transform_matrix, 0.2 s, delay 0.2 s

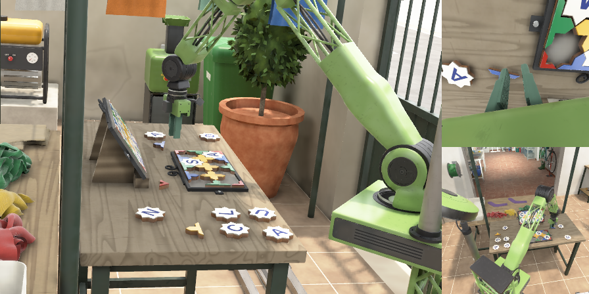R 864 -14 46, 0 0 -100, -89 45 0, 24. Base. Camera -397 1800 699, 49 -82 -29, -84 -53 9
matrix: -0.449 -0.893 -0.003 0.864 -0.893 0.449 -0.001 -0.014 0.002 0.002 -1.000 0.046; gripper: 0.024
base: 0.000 0.000 0.000

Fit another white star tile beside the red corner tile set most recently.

matrix: 0.036 -0.999 0.002 0.952 -0.999 -0.036 -0.002 -0.061 0.002 -0.002 -1.000 0.045; gripper: 0.078
